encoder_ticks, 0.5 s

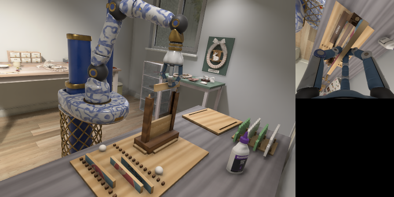R joints -31 13 -18 93 4 74 12, 474 119 1109, 1 0 -100, 100 1 1, 9, tips 0 -16 146, 7 7 144, -8 7 143. Torso joints 531. Base. Camera 908 -501 1277, -64 71 -31, 71 69 11
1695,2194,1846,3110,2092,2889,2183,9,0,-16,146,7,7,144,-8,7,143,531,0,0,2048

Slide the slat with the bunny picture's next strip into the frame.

1689,2180,1847,3134,2088,2880,2191,0,0,-7,143,2,1,140,-4,2,140,531,0,0,2048
